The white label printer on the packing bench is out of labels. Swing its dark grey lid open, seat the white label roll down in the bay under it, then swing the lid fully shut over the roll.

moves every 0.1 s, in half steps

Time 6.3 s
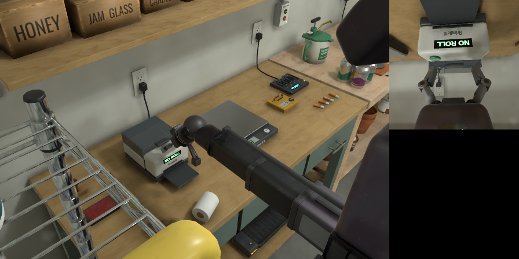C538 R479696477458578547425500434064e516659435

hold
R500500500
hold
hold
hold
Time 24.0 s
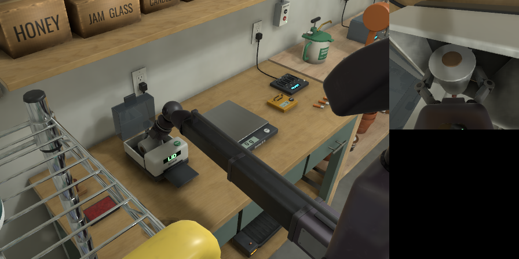C538 R456717502452587506561538431069e495675480

R500500500
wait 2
R500496500
R500482500e500484500
R502464499e502466499
R502450499e504456499
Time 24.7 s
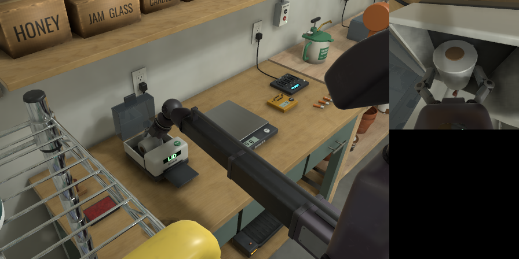C538 R456714502452587506561538431069e495671480

R500446500e504454499
R500446500e504454499
R500452500e500456500
R501466502e496464501
hold
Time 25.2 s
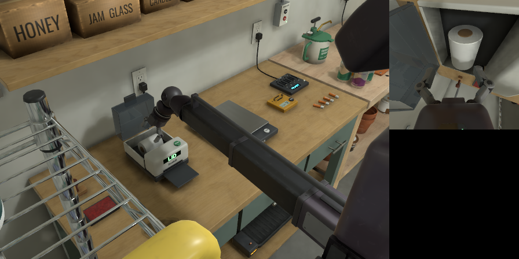C538 R456702502452587506561538431069e495659480

hold
hold
hold
R497496490493510504494
R493494483488520508500
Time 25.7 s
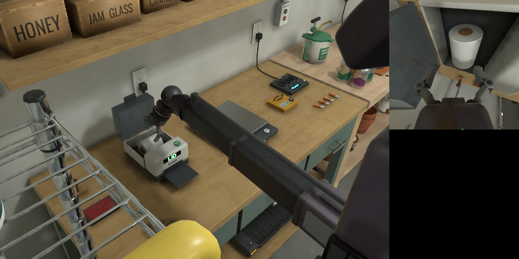C538 R456701502451587505559537428069e495659480

R488492480484526511500
R484490480480528512500
R482488482481530514500
R481486485484530517500
R482484488484530517500
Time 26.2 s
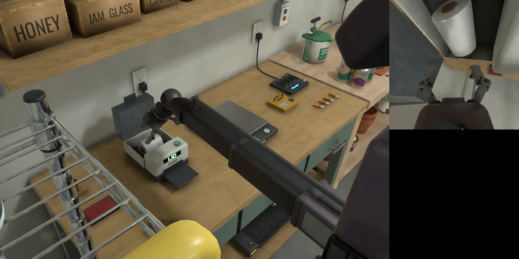C538 R452699497442582506534530411063e496659474

R481482493485532519500
R482480497487532520500
R483478499487532520500
R484478502490530522500
R483476507491530521500
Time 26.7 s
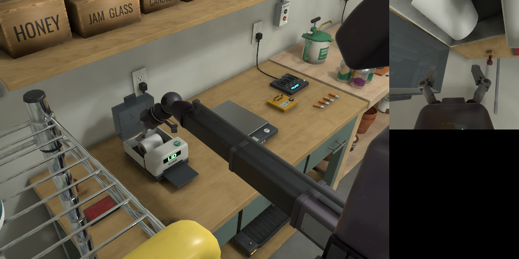C538 R447694496431571515501521402063e496659469

R486476510493532521500
R489474512494532523500
R492472515496532522500
R495472518498532521500
R498472521500532523500
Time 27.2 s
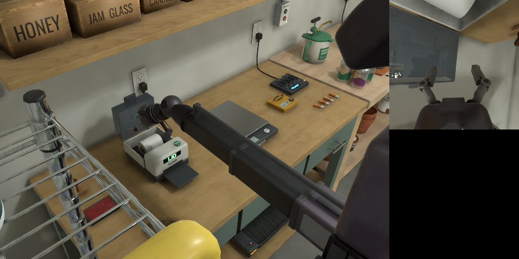C538 R444687499425558533469513406063e497659464

R502470522500532523500
R507470523502532522500
R509468524504532522500
R513468525504532522500
R517468524506532521500
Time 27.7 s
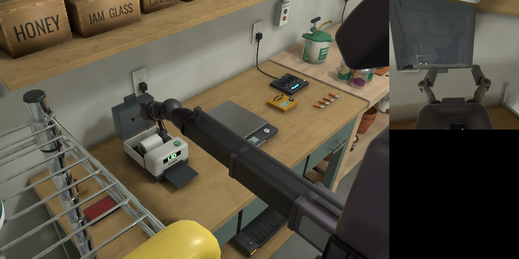C538 R445679506428542556440505420063e497659460

R519472522507528517500
R517476516506522515500
R514482513503518512500
R510488507502512508500
hold
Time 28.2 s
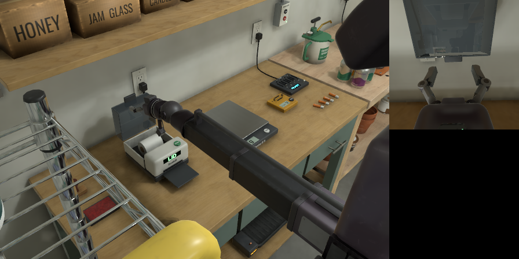C538 R450674510436530571426500433063e497659457

R502496501501502502500
hold
hold
hold
R491500513
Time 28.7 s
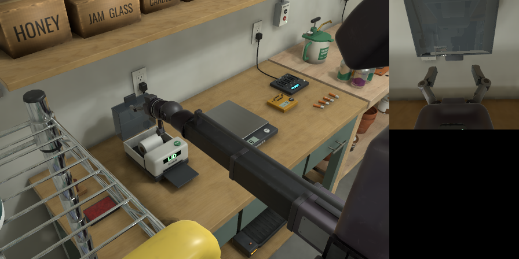C538 R450673510437530572425500434063e498659457

R478500525499496498500
R471502535499492498500
R470502540499490498500
R471502537
R473504530498498499500
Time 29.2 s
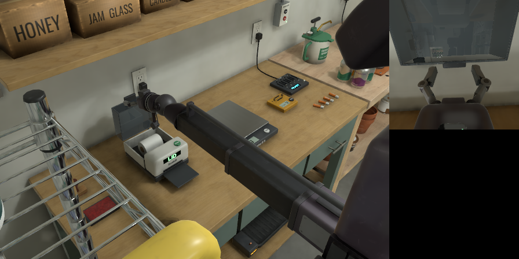C538 R442674520433531568429500430063e492659467

R481504520
R489502513498500499481
R494502508
hold
hold
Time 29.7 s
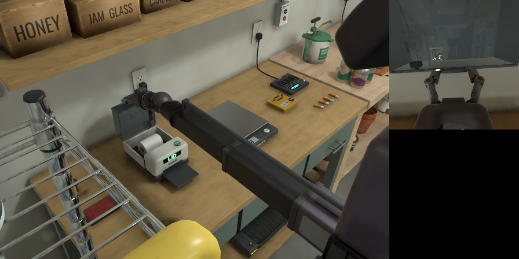C538 R439675522433532567429500430050e488659471

hold
hold
R502500499500500500493
R502500499500500500504
hold
hold
R502500501
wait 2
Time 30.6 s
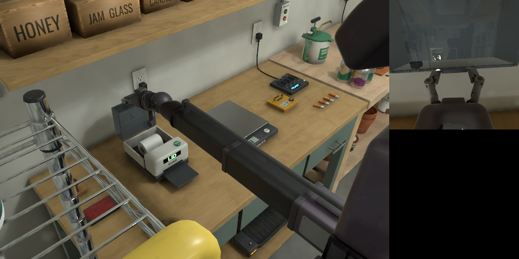C538 R439675522434532567429500430050e489659471

R514496490502498501500
R525492478
R541492461502498501500
R551494452502498501500
R555502447
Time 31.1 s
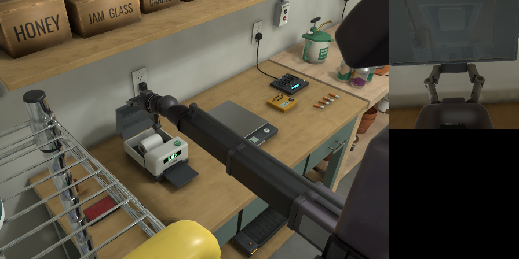C538 R446673515434530569428500430050e495658463

R555510447497496497500
R556518449493496491500
R555524451488498487500
R551532452485498484500
R549540455482496482500
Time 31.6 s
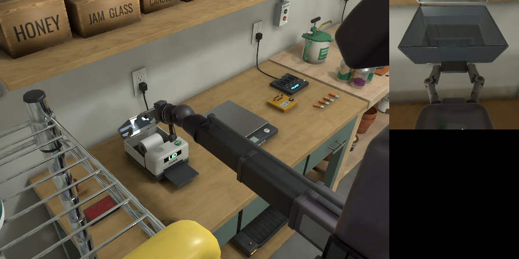C538 R460678501436539566428500431050e507659450

R546548458477496479500
R543554463474496474500
R537554469473498470500
R530554475471498471500
R524552481471496471500
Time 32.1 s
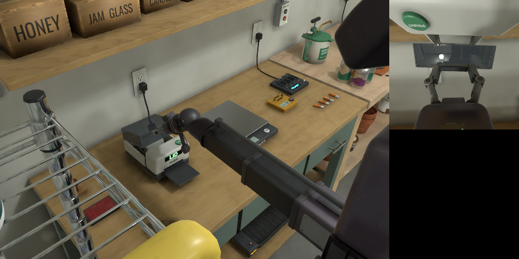C538 R469691492447565554428500430050e511659446

R519548486471496473500
R514538492474498476500
R511530495480498481500
R508522498485498485500
R511516501488498489500
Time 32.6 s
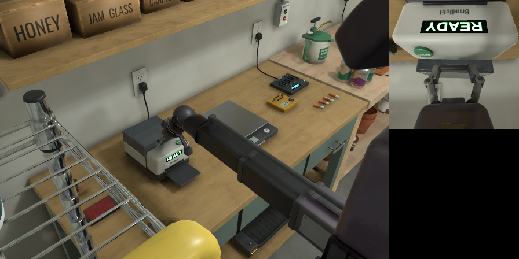C538 R471699488461583539429500430050e507659451

R512512505
R512508507496498493500
hold
hold
hold
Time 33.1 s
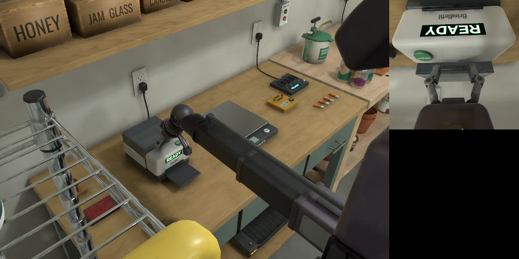C538 R471700488462585536429498430050e506659452

R515506508498500492500
R515510508497502490500
R517510510497502488500
R518510512497502488500
R518508512
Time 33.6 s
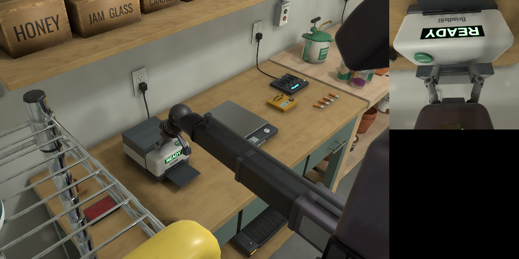C538 R471701487466588533428498430050e504659453

hold
hold
R510502507501504498520
R504498501504506501500
R505492496509506504500
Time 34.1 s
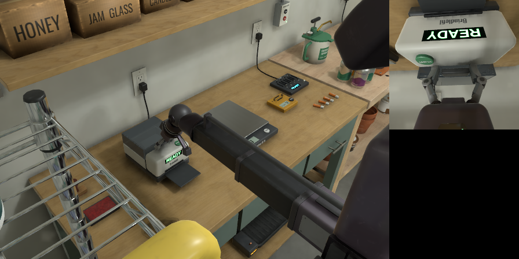C538 R471702488466588534427499432059e504659452

R511484487512502507500
R525478472516500512500
R540474457520500517500
R552476443517500516500
R557482436512500511500
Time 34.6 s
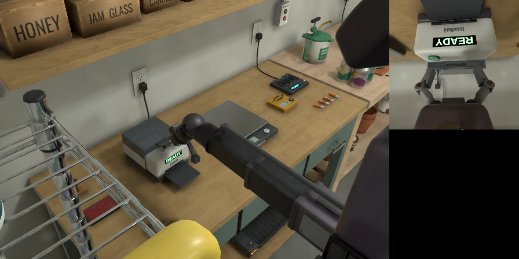C538 R479696479457577546427500432070e517659437

R559488437509500508500
R558490440505500505500
R548494449
R533498463
R517500480500500500500
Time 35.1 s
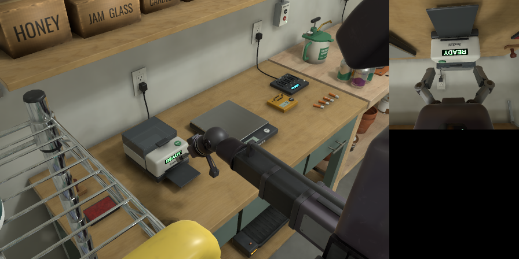C538 R493695464454574550427500432070e531659421

hold
hold
hold
hold
hold
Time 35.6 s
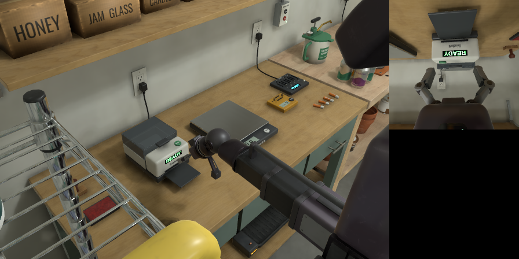C538 R493695463454573550427500432070e532659420

hold
hold
hold
hold
hold
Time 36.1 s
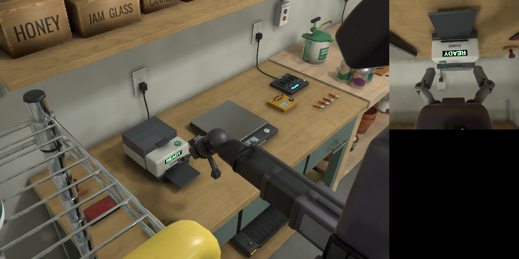C538 R493695463454574550427500432070e532659420

done
